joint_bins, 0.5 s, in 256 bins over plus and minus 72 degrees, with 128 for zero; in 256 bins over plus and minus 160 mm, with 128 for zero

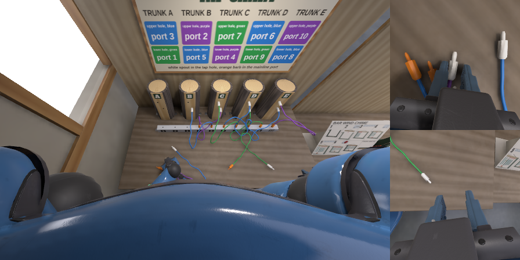R joints 86 -5 130 30 -106 -90, 212 -549 1095, 50 -22 -84, 19 -91 36, 36. L joints -37 -26 106 -31 -72 80, 318 176 869, 42 30 -85, 58 -81 0, 25. Torso joints 831. Base. Head 0 62. Camera 95 0 1738, 47 0 -88, 0 -100 0

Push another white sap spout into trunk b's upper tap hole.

128 128 128 128 128 128 98 126 127 129 128 127 130 0 128 128 128 128 128 128
